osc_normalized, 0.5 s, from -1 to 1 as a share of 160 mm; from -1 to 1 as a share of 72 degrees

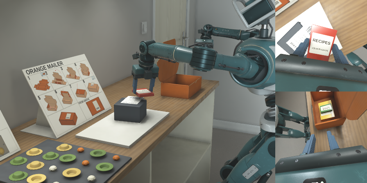R 418 -364 177, 0 71 -71, 100 0 -1, 35. L 494 336 129, 19 -17 -97, -70 -72 -1, 69. Base. Camera -137 1731 548, 41 -87 -27, -90 -43 0

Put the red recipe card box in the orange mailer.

[0.000, 0.000, 0.000, 0.000, 0.000, 0.000, 0.36, -0.113, -0.744, -0.010, 0.001, 0.002, -0.359, -0.08, 0.000, 0.000, 0.000]
